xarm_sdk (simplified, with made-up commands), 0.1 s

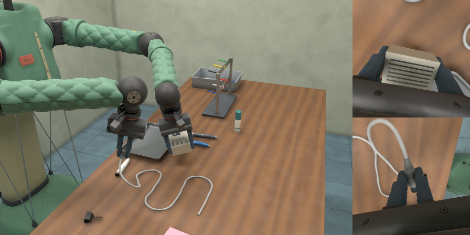R 862 -348 956, -17 -10 -98, -92 -35 19, 14. L 956 -130 878, 20 8 -98, -83 -51 -21, 70. Camera 1409 -1086 1530, -39 80 -45, 90 44 -1
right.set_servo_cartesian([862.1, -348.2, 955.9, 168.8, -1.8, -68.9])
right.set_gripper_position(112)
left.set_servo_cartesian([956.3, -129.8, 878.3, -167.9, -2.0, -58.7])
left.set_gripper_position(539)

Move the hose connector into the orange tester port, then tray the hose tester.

right.set_servo_cartesian([885.2, -340.6, 978.4, 172.2, -2.7, -64.6])
right.set_gripper_position(3)
left.set_servo_cartesian([910.9, -123.4, 885.7, -164.9, 3.2, -69.7])
left.set_gripper_position(461)
